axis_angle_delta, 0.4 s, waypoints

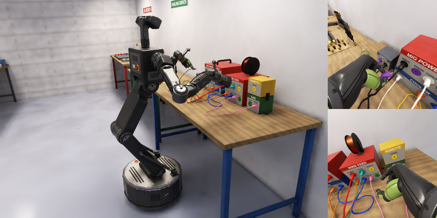R 466 -354 1017, 42 67 -61, 84 -54 -1, 19, tips 15 23 124, 15 71 125, 6 43 74, -10 40 66, -21 39 60. L 587 234 1030, 52 -33 -79, -55 -83 -1, 4, tips 17 -33 124, 16 -59 125, 7 -45 62, -10 -43 56, -22 -42 51. Base. Camera -667 -1654 1457, 41 84 -34, 89 -46 -5

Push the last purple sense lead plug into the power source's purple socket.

right position: 0.0 -0.1 0.0; gripper: 1.9; thumb: 0.0 0.0 0.0; index: 0.0 0.0 0.0; middle: 0.0 0.0 0.0; ring: 0.0 0.0 0.0; little: 0.0 0.0 0.0
left position: 0.0 -0.1 0.1; gripper: 0.0; thumb: 0.1 -1.5 -0.5; index: 0.2 1.4 -0.5; middle: 0.0 0.0 0.0; ring: 0.0 0.0 -0.1; little: 0.1 0.0 0.0
base: -0.5 -9.0 3.8
